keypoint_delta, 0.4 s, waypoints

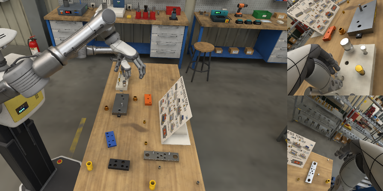R -48 458 739, 0 100 0, 96 0 -29, 104, tips 9 -10 133, 25 112 135, 7 113 135, -11 113 131. L -131 968 1465, 0 100 0, -69 0 72, 23, tips 15 -31 134, 26 -71 136, 7 -70 135, -11 -44 71. Base. Camera 1031, 2 63 78, 100 -3 0

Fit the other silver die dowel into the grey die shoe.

R500500500500500500500500500 L500500500509500490491499510t501493500i500509500m500508500r500500500 B500500500
